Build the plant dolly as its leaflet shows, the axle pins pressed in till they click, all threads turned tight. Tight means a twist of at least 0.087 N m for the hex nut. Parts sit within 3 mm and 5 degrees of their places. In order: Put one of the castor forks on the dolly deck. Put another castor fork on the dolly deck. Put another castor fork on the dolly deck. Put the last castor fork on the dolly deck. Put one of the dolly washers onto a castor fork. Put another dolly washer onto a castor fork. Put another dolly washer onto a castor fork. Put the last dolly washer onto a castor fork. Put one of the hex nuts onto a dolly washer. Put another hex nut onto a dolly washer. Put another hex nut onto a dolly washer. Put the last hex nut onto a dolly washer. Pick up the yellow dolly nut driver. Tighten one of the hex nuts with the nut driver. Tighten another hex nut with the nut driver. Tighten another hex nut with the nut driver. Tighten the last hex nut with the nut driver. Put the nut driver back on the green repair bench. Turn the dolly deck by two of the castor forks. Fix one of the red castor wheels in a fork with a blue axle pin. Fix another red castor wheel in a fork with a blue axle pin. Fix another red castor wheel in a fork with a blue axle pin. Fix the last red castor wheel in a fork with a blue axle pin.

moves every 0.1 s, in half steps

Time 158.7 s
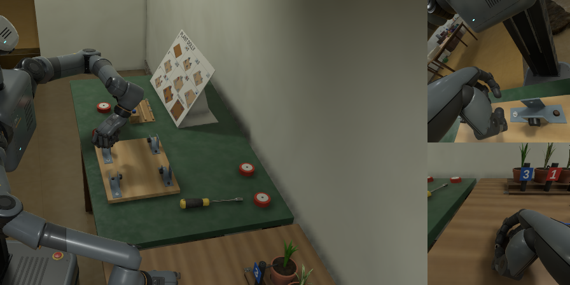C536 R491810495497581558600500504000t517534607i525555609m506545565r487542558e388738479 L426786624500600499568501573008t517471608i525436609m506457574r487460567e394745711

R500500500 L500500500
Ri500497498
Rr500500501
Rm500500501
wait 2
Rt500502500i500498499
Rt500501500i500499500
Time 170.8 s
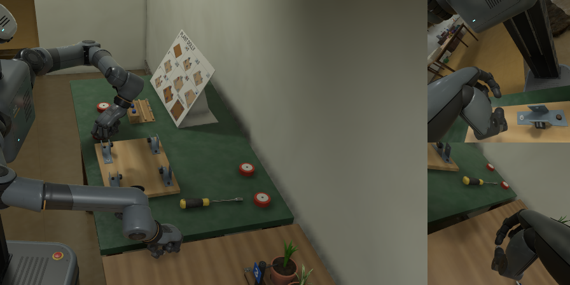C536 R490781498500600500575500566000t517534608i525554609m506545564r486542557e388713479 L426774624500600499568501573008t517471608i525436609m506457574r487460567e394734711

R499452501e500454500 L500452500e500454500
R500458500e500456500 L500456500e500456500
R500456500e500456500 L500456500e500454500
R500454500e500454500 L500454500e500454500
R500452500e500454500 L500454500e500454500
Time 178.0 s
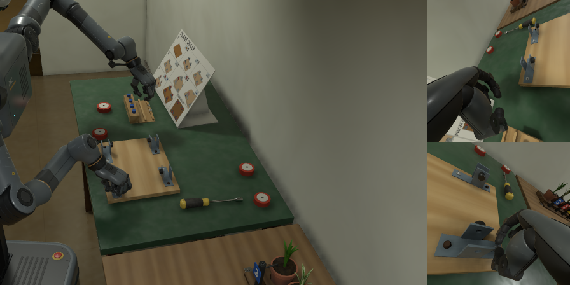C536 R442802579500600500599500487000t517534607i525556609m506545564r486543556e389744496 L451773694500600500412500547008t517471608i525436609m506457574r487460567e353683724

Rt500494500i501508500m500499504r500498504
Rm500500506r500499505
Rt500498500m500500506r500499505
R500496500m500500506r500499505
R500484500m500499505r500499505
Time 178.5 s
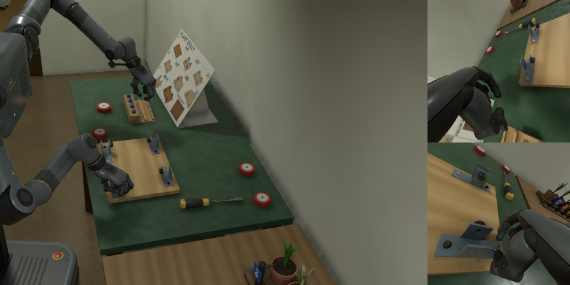C536 R442802579500600500599500487008t517529607i525564609m506545571r487541562e389744496 L451773694500600500412500547008t517471608i525436609m506457574r487460567e353683724

R500468500m500499504r500499504
R499450499
R499438499
R500446500
R500462500e513486499
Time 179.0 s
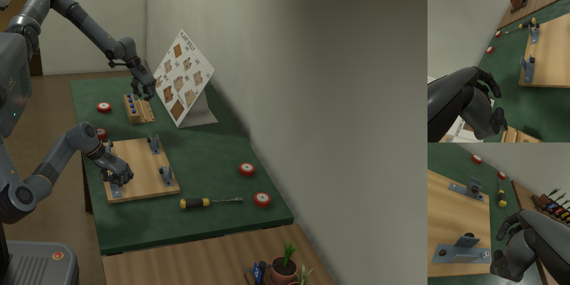C536 R442789579500600501599500487008t517529607i525564609m506544575r487540566e390741495 L451773694500600500412500547008t517471608i525436609m506457574r487460567e353683724

R500480500
hold
R500498500
hold
R501498499 L500500503500502500500
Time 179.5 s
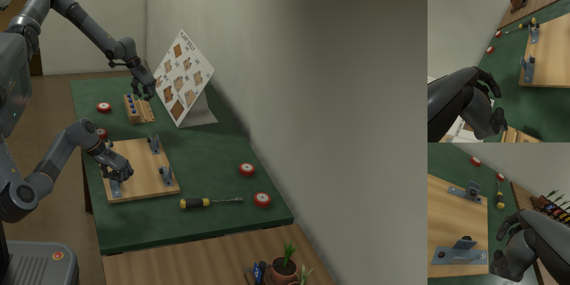C536 R442786579500600500599500487008t517529607i525564609m506544575r487540566e391740494 L451773694500600500412500547008t517471608i525436609m506457574r487460567e353683724

R510490487500496500500 L503510514500508500500
R521478470500490500500 L507524527500516500500
R533464451500484500500 L511542545501526501500
R543456435500478500500 L515554561501536501500
R551458421500474500500 L516562571501542501500
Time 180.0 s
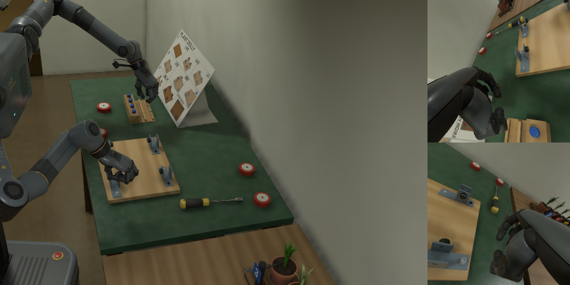C536 R449779569500600500600500498008t517529607i525564609m506544575r487540566e387729485 L453781703500600500423500563008t517471608i525436609m506457574r487460567e357693726

R556464411500472500500e461404446 L518566575500546500500
R556476406500472500500 L516562571500544500500
R554488401500472500500 L514554562503538500500
R540496396500472500500 L508540548503528500500
R523498390500472500500 L505526531501518501500
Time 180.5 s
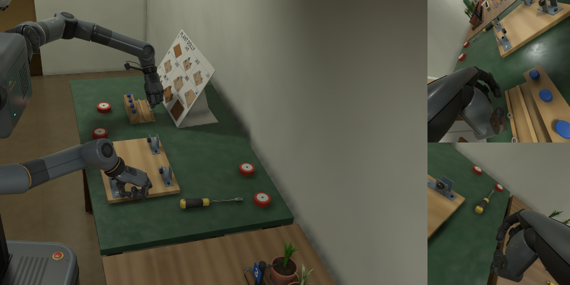C536 R463774543499600500597501524008t517529607i525564609m506544575r487540566e376706474 L457797720500600499450501587008t517471608i525436609m506457574r487460567e369715722

R498500387500472500500 L501512516
R480498391501472499500 L500504506501502499500
R470498401501474499500
R470498412500476500500
R476500436500482500500
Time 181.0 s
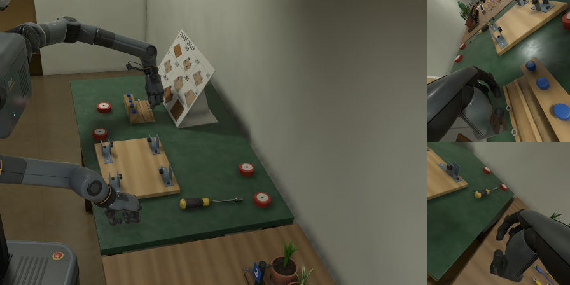C536 R458774515500600500588500547008t517529607i525564609m506544575r487540566e363686473 L458798722501600500454501589008t517471608i525436609m506457574r487460567e372717721

R485500459500488500500 L500500500
R490502479
R497500494499498501500
hold
hold
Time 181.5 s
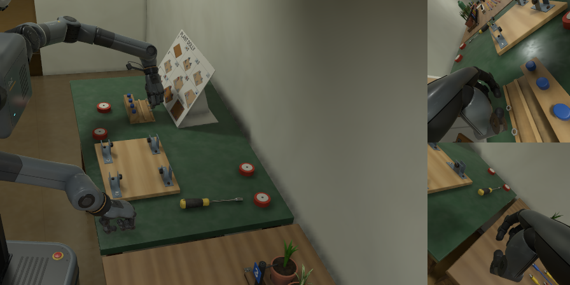C536 R456774509500600500585500552008t517529607i525564609m506544575r487540566e361683473 L458798722500600500454501589008t517471608i525436609m506457574r487460567e371717721

L497514497
L496528496500502500500
L496534496
L499530499
L499522499
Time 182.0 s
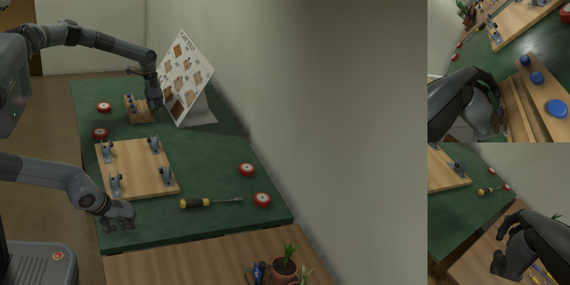C536 R456774509500600500585500552008t517529607i525564609m506544575r487540566e361683473 L457805721500600499454501589008t517471608i525436609m506457574r487460567e372721720

L499512501
L500506500
hold
hold
hold
Lt500494500i500505500
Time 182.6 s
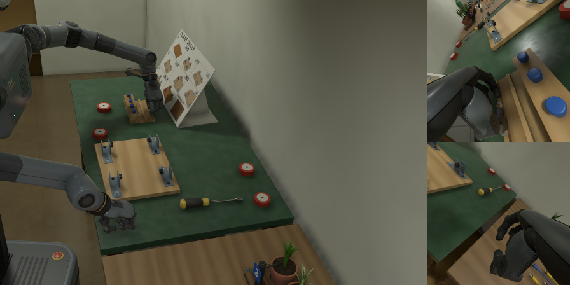C536 R456774509500600500585500552008t517529607i525564609m506544575r487540566e361683473 L457806721500600500454500589008t517471608i525436609m506457574r487460567e373722720

hold
R500500500 Li500505500
Li500505500
Lt500499500i500505500
Lt500501500i500500501
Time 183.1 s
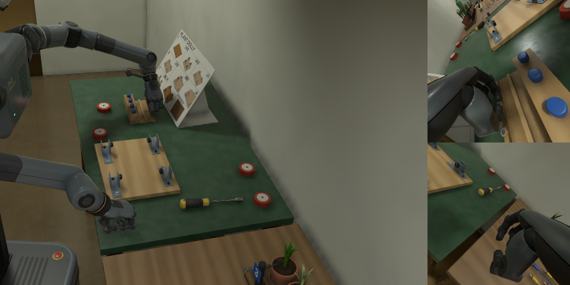C536 R456774509500600500585500552008t517529607i525564609m506544575r487540566e361683473 L457806721500600500454501589000t517465607i525444609m506457574r487460567e373722720

Lt500500499i500501499
L499502501t501498498i500502498m500500497r500500497
hold
Lt501497499i500503499m500500497r500500497
Lm500500497r500500497
Lt500497500m500500497r500500497
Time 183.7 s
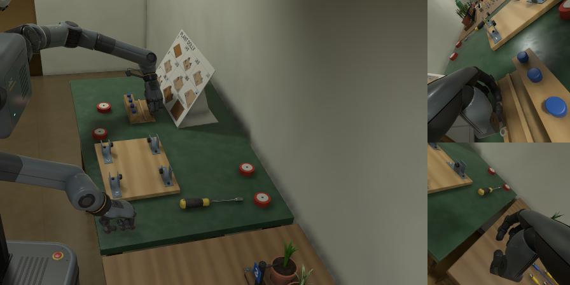C536 R456774509500600500585500552008t517529607i525564609m506544575r487540566e361683473 L457806721500600500454501589000t518465606i525444608m506457571r487460563e373722720

Lm500500497r500500497
L500496500m500500497r500499498
L500490500
L500478500t501497499i500504498m500499499r500499499
L500466500t501496498i500505498m500499498r500499498
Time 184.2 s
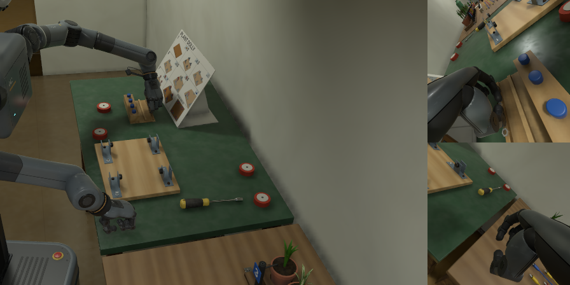C536 R456774509500600500585500552008t517529607i525564609m506544575r487540566e361683473 L457805721500600500454500589000t517465607i525444608m506456567r487459560e372720720

L500458500
L500456500m500499498r500499498
L500466500
L500484500m500500499
hold
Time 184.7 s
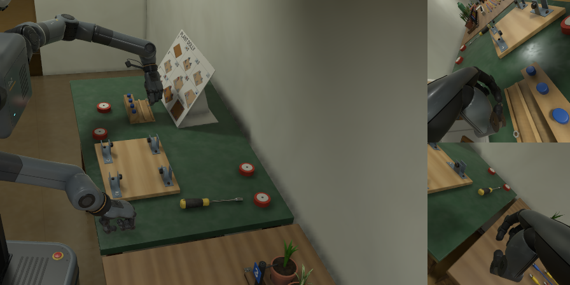C536 R456774509500600500585500552008t517529607i525564609m506544575r487540566e361683473 L457795721500600500454500589000t517465607i525445609m506455564r486457557e369715722

hold
hold
L504492482500492500500
L509482460500480500500
L512472435500466500500
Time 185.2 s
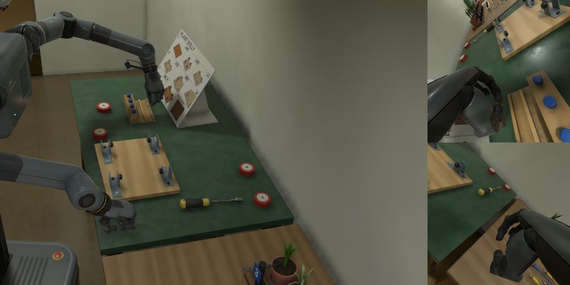C536 R456774509500600500585500552008t517529607i525564609m506544575r487540566e361683473 L458793716500600500445500584000t517465607i525445609m506455564r486457557e367713723

L518464415500458500500e470446513
L518464407500454500500e483444508
L519464405499452499500
L520472407499454499500
L519480408499456499500
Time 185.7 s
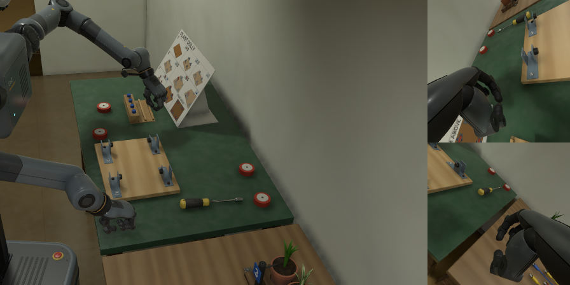C536 R456774509500600500585500552008t517529607i525564609m506544575r487540566e361683473 L463784691499600501416499554000t517465607i525445609m506455564r486457557e363701725

L518486407499456499500e506538497
L519492397499452499500e514574492
L523498393499446499500
L528498388499442496500
L529500387500442497500
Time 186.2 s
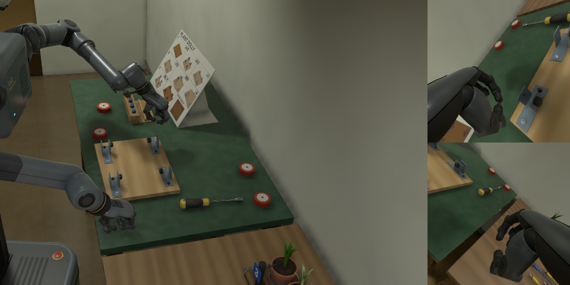C536 R456774509500600500585500552008t517529607i525564609m506544575r487540566e361683473 L469783662500600500400500509000t517465607i525445609m506455564r486457557e370721721

L526510387500442497500
L525522388499444499500e583588413
L523536393500444500500e583576399
L523542398500446500500e574566387
L520544404500450500500e562552386
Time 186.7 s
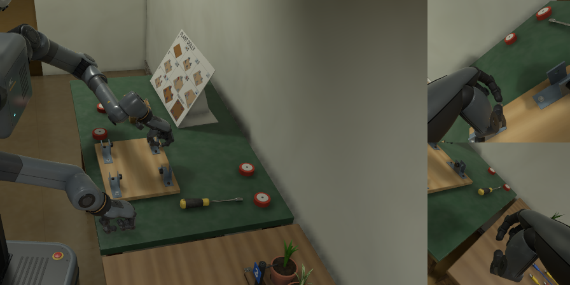C536 R456774509500600500585500552008t517529607i525564609m506544575r487540566e361683473 L474789636500600499407500463000t517465607i525445609m506455564r486457557e391744696

L516540417501456499500
L512530438501468499500
L507520459500478500500
R499500501 L503508483
L499502496
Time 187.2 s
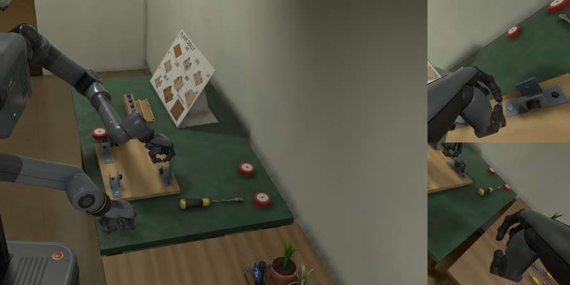C536 R456774509500600500585500552008t517529607i525564609m506544575r487540566e361683473 L477796621500600500420500439000t517465607i525445609m506455564r486457557e399750676

hold
hold
L504510496
L507518490
L507518490
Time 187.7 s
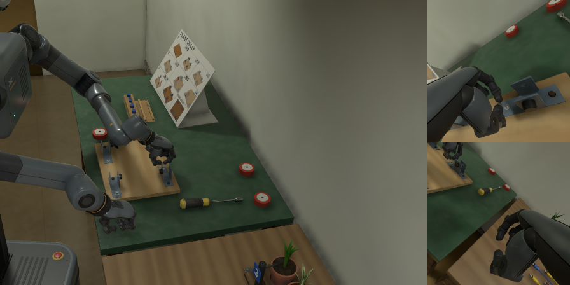C536 R456774509500600500585500552008t517529607i525564609m506544575r487540566e361683473 L478799620500600500420500440000t517465607i525445609m506455564r486457557e399750675

L506516494
L503510497
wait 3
L499500499
L500502497
hold
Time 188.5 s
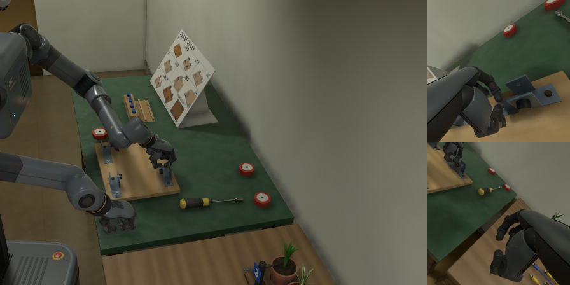C536 R456774509500600500585500552008t517529607i525564609m506544575r487540566e361683473 L478800619500600500420500440000t517465607i525445609m506455564r486457557e399751674

L500502500
L499504501
hold
L500502500
hold
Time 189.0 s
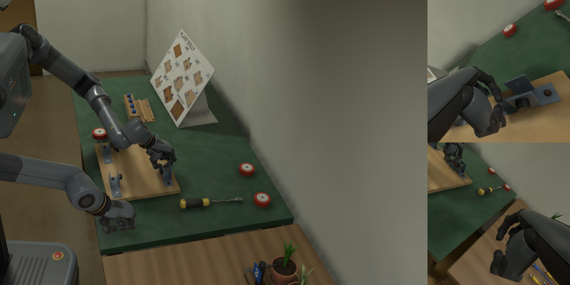C536 R456774509500600500585500552008t517529607i525564609m506544575r487540566e361683473 L479801619500600500420500440000t517465607i525445609m506455564r486457557e399751674

L500502500500514500500
L500500500500528500500
L500500500500534500500
L500500500500534500500
L500500500500534500500
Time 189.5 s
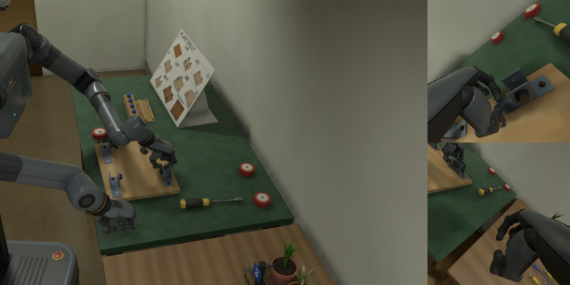C536 R456774509500600500585500552008t517529607i525564609m506544575r487540566e361683473 L479801619500600500409500459000t517465607i525445609m506455564r486457557e398749679

L500502500500536500500
L500502500500536500500
L500502500500534500500
L500502500500534500500
L500502500500534500500
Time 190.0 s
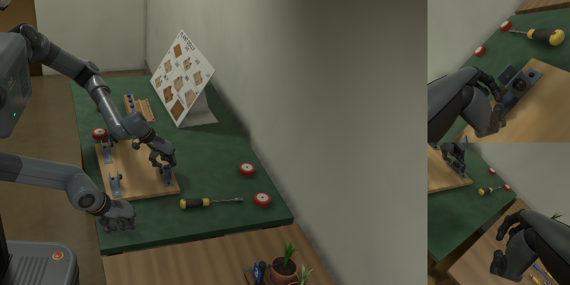C536 R456774509500600500585500552008t517529607i525564609m506544575r487540566e361683473 L479802619500600500401500488000t517465607i525445609m506455564r486457557e396746687

L500502500500534500500
L500502500500532500500
L500502500500520500500
hold
hold
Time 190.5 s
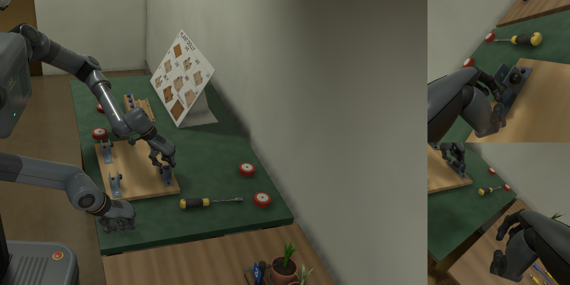C536 R456774509500600500585500552008t517529607i525564609m506544575r487540566e361683473 L479802618501600500401501513000t517465607i525445609m506455564r486457557e396743691

L500500500500500500500t501497499i500504498
Lt500499500i500501499
Lt500501500i500499500
Lt500502500i500498500
Lt500503500i500497500
Lt500506500i501492500m500501504r500501504
Lt500504500m500500506r500501505
Lm500500506r500501505
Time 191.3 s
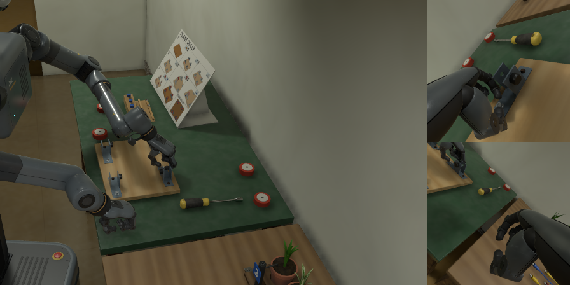C536 R456774509500600500585500552008t517529607i525564609m506544575r487540566e361683473 L479802618501600500401501514007t517470607i525438609m506456567r487458560e395743691

L500498500i500499500m500500506r500501505
L500486500m500501505r500501505
L500470500
L500450500m500500502
L499436501
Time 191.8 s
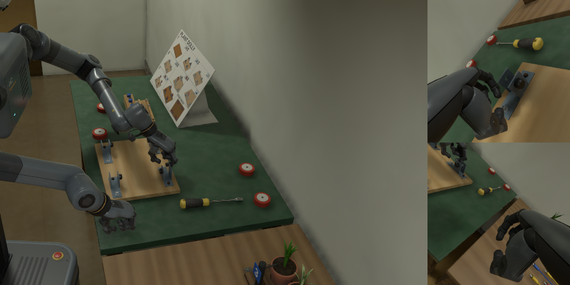C536 R456774509500600500585500552008t517529607i525564609m506544575r487540566e361683473 L479796618501600500401501513008t517471607i525436609m506457574r487460566e396742692

L500430500
L500434500
L500450500
L500466500e510482504
L500482500
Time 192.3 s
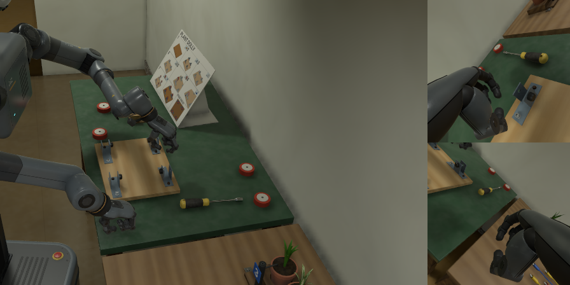C536 R456774509500600500585500552008t517529607i525564609m506544575r487540566e361683473 L479781618501600500401501514008t517471607i525436609m506456575r487460567e398736695

hold
L500500500
hold
B501500501
B506500511
B515500528
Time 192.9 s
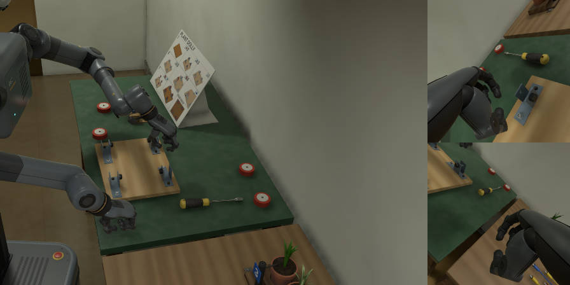C536 R457774510500600500585500553008t517529607i525564609m506544575r487540566e363683473 L479780620501600500401501513008t517471607i525436609m506456575r487460567e399736695

R504502504 L504502504 B524501546
L507506507499498501500 B528501554
B527501550
B519501534
L493494496 B509500516
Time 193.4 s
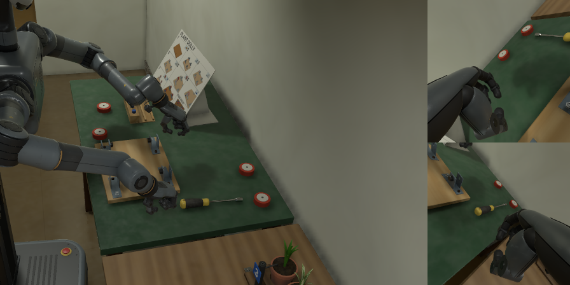C536 R485775535499600500575501566008t517529607i525564609m506544575r487540566e397683482 L488781647500600499400500495008t517471607i525436609m506456575r487460567e394736707

R490494493 B507500511
R492496491 L494492491 B515500524
R503502500 L503502500 B524501544
B528502555
B527502551
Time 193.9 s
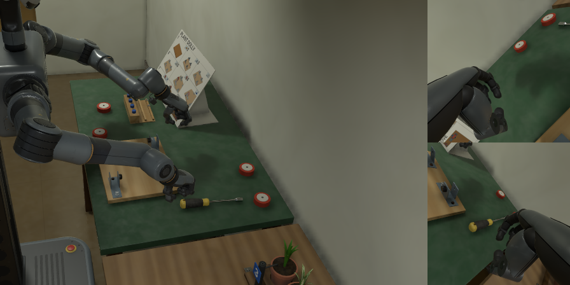C536 R496774549500600501568499573008t517529607i525564609m506544575r487540566e419683491 L488779660501600500401501486008t517471607i525436609m506456575r487460567e390736714

R499496504 B519501534
B508500512
R489494486 L490488487501502499500
hold
hold
